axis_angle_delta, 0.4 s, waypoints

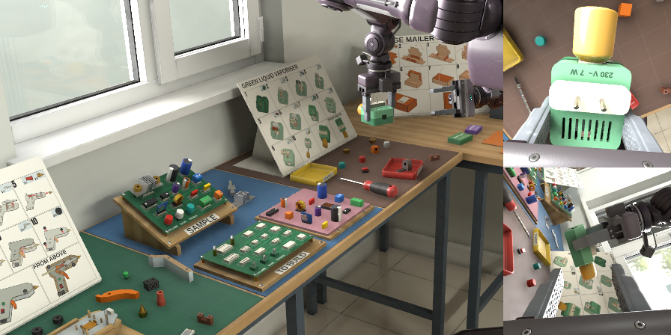R 442 -130 914, 21 98 6, 23 -10 97, 52. L 483 54 905, 0 0 -100, -22 -97 0, 66. Base. Camera -906 1352 1478, 79 -49 -36, -55 -84 -6

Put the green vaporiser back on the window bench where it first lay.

right position: 0.0 0.1 0.0
left position: 0.0 0.1 0.0; rotation: -0.75 -0.66 -0.05 0.1; gripper: 5.6
base: -4.9 8.2 -5.3
